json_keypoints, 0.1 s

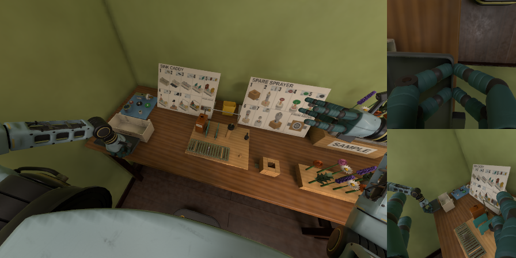R 478 -248 421, 31 95 -7, 86 -31 -41, 112, tips 19 -66 131, 19 66 131, -19 66 131, -19 -66 131. L 333 447 81, 5 1 -100, -100 1 -5, 0, tips 19 8 129, 19 -6 129, -19 -6 129, -19 7 130. Base. Camera 124 19 697, 58 15 -80, 25 -97 0
{"right": {"points": [440.4, -362.1, 429.1, 421.5, -227.8, 447.7, 534.2, -269.0, 393.4], "thumb": [18.6, -65.9, 131.2], "index": [18.6, 65.7, 131.2], "middle": [-18.6, 65.7, 131.2], "ring": [-18.6, -65.7, 131.2]}, "left": {"points": [327.2, 446.4, 200.8, 322.7, 447.5, 80.5, 342.7, 447.3, 81.4], "thumb": [18.6, 7.7, 129.2], "index": [18.6, -5.5, 128.8], "middle": [-18.6, -5.9, 129.2], "ring": [-18.6, 7.2, 129.7]}, "base": [0.0, 0.0, 0.000]}

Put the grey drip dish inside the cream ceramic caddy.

{"right": {"points": [440.5, -361.4, 429.1, 421.6, -227.2, 447.8, 534.3, -268.4, 393.6]}, "left": {"points": [330.7, 442.2, 158.0, 327.9, 444.7, 37.6, 347.8, 445.1, 38.8], "thumb": [18.6, -5.3, 123.1], "index": [18.6, 13.6, 117.7], "middle": [-18.6, 17.2, 115.1], "ring": [-18.6, -18.5, 113.0]}}
